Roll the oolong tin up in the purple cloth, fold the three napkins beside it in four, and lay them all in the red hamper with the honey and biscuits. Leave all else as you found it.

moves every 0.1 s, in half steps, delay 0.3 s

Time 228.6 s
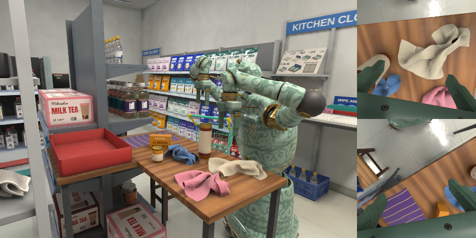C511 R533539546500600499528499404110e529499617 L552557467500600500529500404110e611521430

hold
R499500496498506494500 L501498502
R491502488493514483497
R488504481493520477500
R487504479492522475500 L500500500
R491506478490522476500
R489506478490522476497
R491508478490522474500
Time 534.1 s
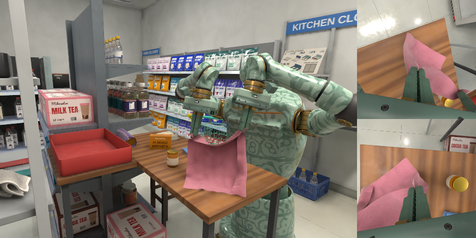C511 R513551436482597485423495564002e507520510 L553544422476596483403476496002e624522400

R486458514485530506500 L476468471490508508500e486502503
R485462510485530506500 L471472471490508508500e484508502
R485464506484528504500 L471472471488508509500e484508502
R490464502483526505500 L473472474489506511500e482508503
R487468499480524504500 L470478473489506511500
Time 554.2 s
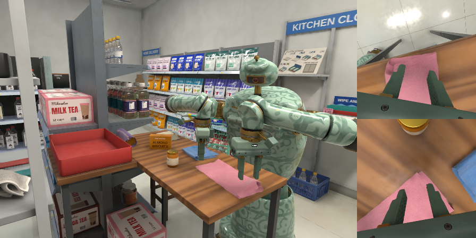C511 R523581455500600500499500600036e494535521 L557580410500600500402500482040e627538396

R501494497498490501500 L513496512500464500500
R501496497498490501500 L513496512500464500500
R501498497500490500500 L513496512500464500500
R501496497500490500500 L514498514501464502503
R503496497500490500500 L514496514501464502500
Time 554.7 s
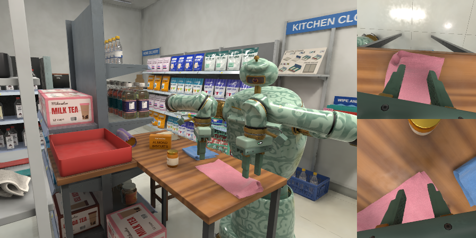C511 R523580454500600500489500599039e495534520 L560579413500600499413500451040e630535396

R502496495500490500503 L514496514502464499500
R502498495500490500500 L512496515502464499500
R502498495500490500500 L512498515500464500500
R502498495500490500500 L512498515500464500500
R502498495500490500500 L512498515500464500500
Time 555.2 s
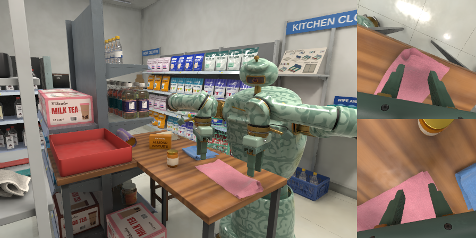C511 R523580453500600500481500598042e495534520 L564579416500600500432500427043e633532396

R504498494500490500500 L510498515500464500500
R504498494500490500500 L510498513500464500500
R504498494500492500500 L508498514500464500500
R505498491498492501500 L509498516500466500500
R505498491498492501500 L507500519500466500500
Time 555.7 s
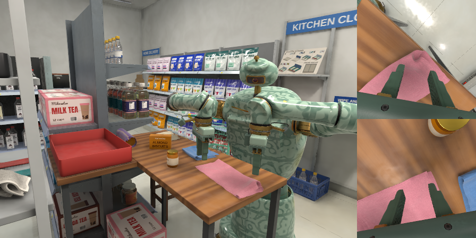C511 R524580451500600500471500596042e497533518 L567578420500600500464500407043e636528397

R505500491500492500500 L507502519500466500500
R506500489500492500500 L506502519500466500500
R508500488500492500500 L504502522500466500500
R510500487500492500500 L503502523500466500500
R509500486500492500500 L501504523502466499500
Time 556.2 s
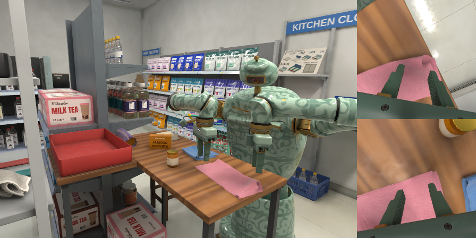C511 R525580449500600500464500593042e498532516 L568579423500600499493499400043e636525397

R509500486500490500500 L498504522503466501500
R509500486498490501500 L497504520501466502500
R511500485498492501500 L495504521500466500500
R513500484500492500500 L493504520500468500500
R512502482 L488504520500478500500
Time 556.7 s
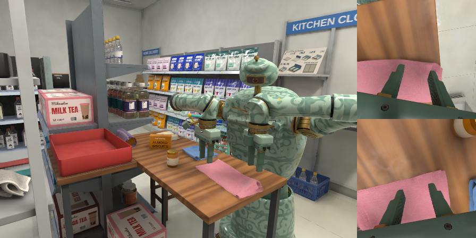C511 R527580445501600500457500590042e501532512 L568580429500600500525500403043e635521399

R516506481 L487506520500490500500
R516508481 L485510523500494500500
R517510478 L484512526
R520514475 L482512526501498502500
R519516473 L481514527501496502500
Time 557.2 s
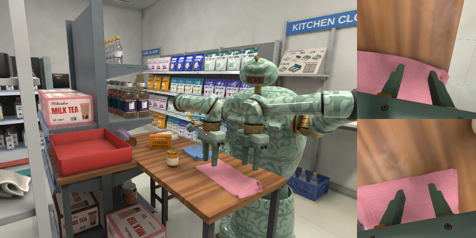C511 R531581440500600500453500588042e505532508 L565582435500600500544500410043e630518401

R521518472498498501500 L481516529500496500500
R519518473 L481514529500496500500
R513510484 L488508518
L497502508
hold
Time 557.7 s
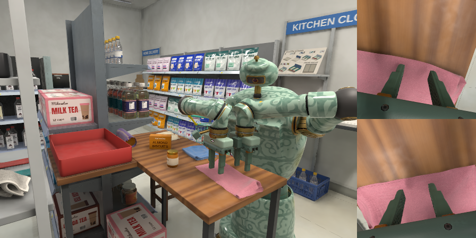C511 R536586433500600500452500588042e511535501 L560586442500600500547500412043e622518403

hold
R500508500 L500508500
R500516500 L501516502
R500520500 L499520503
R503520501e499520496 L499520503
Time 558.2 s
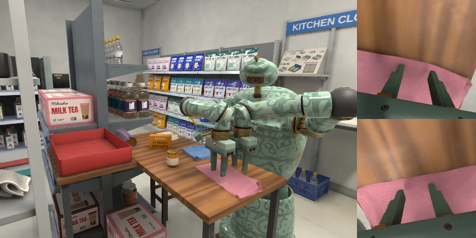C511 R537587431500600500452500588042e513536500 L559587443500600500548500412043e619518403

R503520501 L501520504
R500518500 L501520504
R500510500
hold
L500506500
